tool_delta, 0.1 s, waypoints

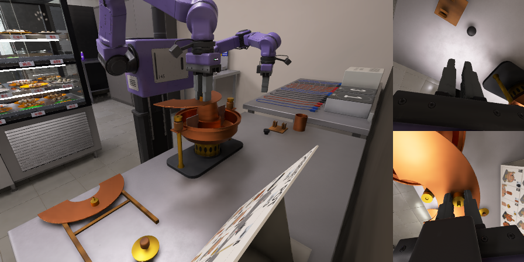R 18 158 603, 0 100 0, 71 0 -71, 21. L 334 233 997, 1 100 0, -38 0 -93, 14. Base. Camera 455, -1 41 91, 100 2 0

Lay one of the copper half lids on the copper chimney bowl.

R548497498500500506479 L500499500500500500500 B500500500
